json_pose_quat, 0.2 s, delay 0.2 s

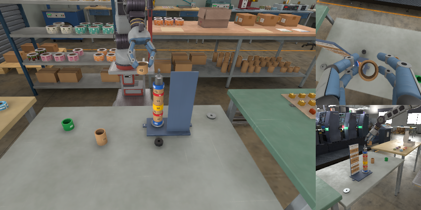R 913 147 1090, 55 12 -82, 23 -97 1, 42, tips 18 -29 147, 18 29 147, -18 30 147, -18 -30 147. Base. Camera 1618 167 1368, -82 6 -57, 5 100 2
{"arm": {"position": [0.913, 0.147, 1.090], "rotation": [0.029, -0.948, -0.110, -0.296], "gripper": 0.042, "thumb": [0.018, -0.029, 0.147], "index": [0.018, 0.029, 0.147], "middle": [-0.018, 0.030, 0.147], "ring": [-0.018, -0.030, 0.147]}, "base": [0.000, 0.000, 0.000]}

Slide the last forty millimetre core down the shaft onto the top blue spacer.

{"arm": {"position": [0.913, 0.219, 1.119], "rotation": [0.049, -0.941, -0.163, -0.292], "middle": [-0.018, 0.020, 0.145], "ring": [-0.018, -0.020, 0.145]}}
